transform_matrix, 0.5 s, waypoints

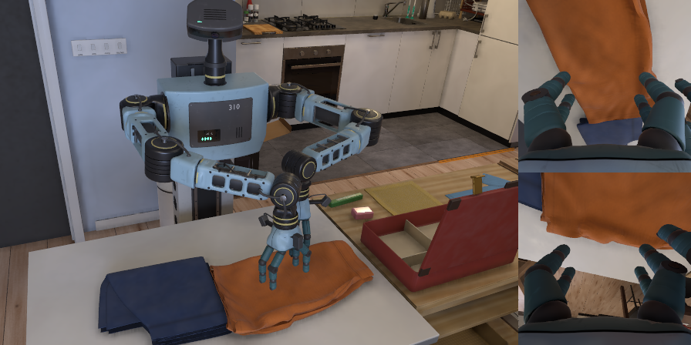R 564 24 930, 12 1 -99, -31 95 -3, 93, tips 19 -54 131, 19 55 131, -19 55 131, -19 -54 131. L 451 103 933, 4 1 -100, 97 -22 4, 93, tips 18 54 132, 19 -54 131, -19 -54 132, -19 55 131. Base. Camera 1351 -390 1677, -81 34 -47, 37 93 4
right matrix: -0.944 -0.308 0.119 0.564 -0.309 0.951 0.008 0.024 -0.115 -0.029 -0.993 0.930; gripper: 0.093; thumb: 0.019 -0.054 0.131; index: 0.019 0.055 0.131; middle: -0.019 0.055 0.131; ring: -0.019 -0.054 0.131
left matrix: 0.221 0.974 0.042 0.451 0.975 -0.222 0.007 0.103 0.017 0.040 -0.999 0.933; gripper: 0.093; thumb: 0.018 0.054 0.132; index: 0.019 -0.054 0.131; middle: -0.019 -0.054 0.132; ring: -0.019 0.055 0.131
base: 0.000 0.000 0.000

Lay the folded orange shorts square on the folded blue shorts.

right matrix: -0.988 -0.120 0.098 0.555 -0.117 0.993 0.032 0.043 -0.101 0.021 -0.995 0.930; gripper: 0.099; thumb: 0.019 -0.058 0.131; index: 0.019 0.059 0.131; middle: -0.019 0.057 0.131; ring: -0.019 -0.058 0.131
left matrix: -0.307 0.952 0.001 0.414 0.952 0.307 -0.002 0.085 -0.002 0.001 -1.000 0.932; gripper: 0.099; thumb: 0.018 0.058 0.132; index: 0.019 -0.058 0.131; middle: -0.019 -0.058 0.132; ring: -0.019 0.057 0.131
